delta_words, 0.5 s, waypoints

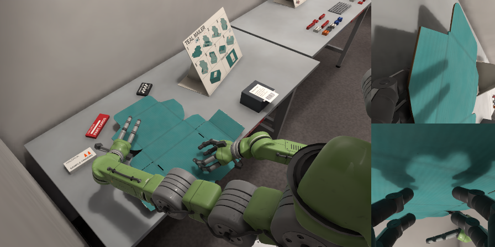R 40 844 607, -77 58 26, -33 -2 -94, 46, tips 18 -31 147, 18 31 147, -18 31 147, -18 -32 147. L -257 842 691, 8 48 87, 37 -83 42, 95, tips 19 103 129, 18 -9 148, -18 -8 147, -18 104 128. Base. Camera 893, -2 73 68, 100 2 0

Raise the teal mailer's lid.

R left 10 down 28 away 3 tipaway 2 ccw 1 tipleft 3 open 1t500500500i500500499m500500500r500500500 L right 5 up 9 near 1 tipaway 1 cw 4 tipleft 4 close 1t500500500i500500496m500500500r500500500 B500500500
